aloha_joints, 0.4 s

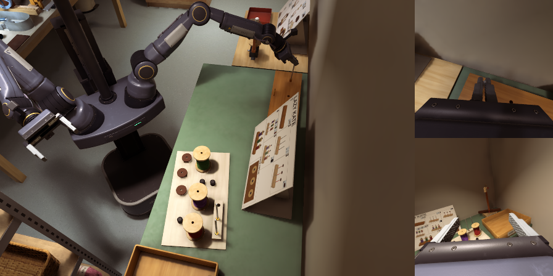R joints 2 -22 -6 135 115 25 42, 432 -218 400, 94 32 -7, 32 -94 -9, 110. L joints 76 39 28 56 141 -30 13, 382 846 160, 36 57 -74, 84 -54 0, 5. Torso joints 494. Camera 1125 -69 1089, -52 28 -81, 54 84 -6
[1.322, 0.684, 0.487, 0.977, 2.457, -0.529, 0.227, 0.04, 0.028, -0.380, -0.098, 2.352, 2.007, 0.436, 0.734, 1.00, 0.494]

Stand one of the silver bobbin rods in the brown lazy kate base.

[1.321, 0.703, 0.478, 0.980, 2.448, -0.509, 0.236, 0.00, 0.028, -0.380, -0.098, 2.352, 2.007, 0.436, 0.734, 1.00, 0.494]
